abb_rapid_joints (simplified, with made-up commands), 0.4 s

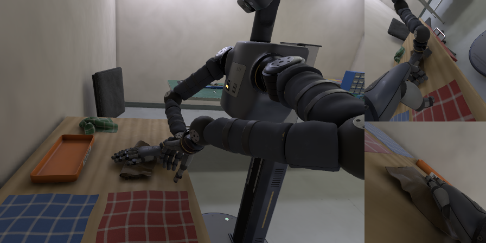R joints 47 20 -103 101 -23 -82 103, 472 10 758, 46 4 -89, 89 7 46, 28, tips 54 105 74, 27 143 97, 4 153 102, -18 145 97, -40 123 85. L joints 59 80 -87 136 75 -36 -38, 350 197 883, 26 0 -97, -7 100 -1, 44, tips 15 -17 124, 21 -76 125, 4 -76 125, -13 -76 122, -28 -79 109. Torso joints 699. Base. Camera 460 771 1279, -19 -91 -36, -98 17 9
T_ROB_R: MoveAbsJ [46.5,19.5,-103.4,101.4,-22.8,-82.4,103.1], v10, fine, tool0;
T_ROB_R: g_MoveTo 28.2;
T_ROB_R: Set_thumb [53.9,104.8,74.1];
T_ROB_R: Set_index [27.1,143.0,96.9];
T_ROB_R: Set_middle [4.5,153.1,101.7];
T_ROB_R: Set_ring [-17.8,144.7,97.4];
T_ROB_R: Set_little [-39.8,122.9,85.3];
T_ROB_L: MoveAbsJ [59.4,79.9,-87.2,135.7,75.5,-35.6,-37.5], v10, fine, tool0;
T_ROB_L: g_MoveTo 43.9;
T_ROB_L: Set_thumb [15.3,-17.5,124.3];
T_ROB_L: Set_index [20.9,-76.2,125.1];
T_ROB_L: Set_middle [4.0,-76.5,125.1];
T_ROB_L: Set_ring [-12.7,-76.3,121.8];
T_ROB_L: Set_little [-27.8,-78.6,109.4];
Set_torso [698.9];
Set_base [0.0,0.0,0.0];

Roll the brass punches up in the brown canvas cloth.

T_ROB_R: MoveAbsJ [47.7,19.1,-101.6,97.7,-21.0,-78.5,102.4], v80, fine, tool0;
T_ROB_R: g_MoveTo 29.6;
T_ROB_R: Set_thumb [56.0,103.2,75.2];
T_ROB_R: Set_index [27.0,142.4,97.5];
T_ROB_R: Set_middle [4.5,153.1,101.6];
T_ROB_R: Set_ring [-17.8,144.5,97.9];
T_ROB_L: MoveAbsJ [59.5,79.8,-87.1,135.6,75.7,-35.6,-37.7], v10, fine, tool0;
T_ROB_L: g_MoveTo 43.8;
T_ROB_L: Set_thumb [15.5,-17.6,124.3];
T_ROB_L: Set_index [20.8,-76.3,125.1];
T_ROB_L: Set_middle [4.0,-76.6,125.0];
T_ROB_L: Set_ring [-12.7,-76.3,121.7];
T_ROB_L: Set_little [-28.0,-78.0,109.1];
Set_base [-0.1,0.0,0.0];
